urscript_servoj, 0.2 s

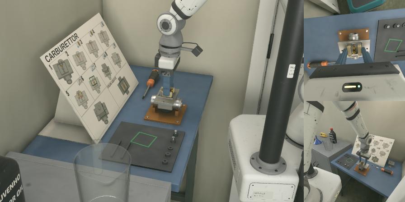R joints -63 23 118 0 39 -14, 266 402 90, 0 0 -100, -97 22 0, 45. Torso joints 520. Base. Camera -892 428 699, 87 2 -49, 3 -100 2
servoj([-1.0981, 0.4023, 2.0631, -0.0020, 0.6788, -0.2461])
rq_move(151)
set_torso([0.520])
set_base([0.000, 0.000, 0.0000])

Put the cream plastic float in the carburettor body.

servoj([-1.0980, 0.4092, 2.0654, -0.0022, 0.6694, -0.2462])
rq_move(158)
set_base([0.000, 0.000, 0.0001])
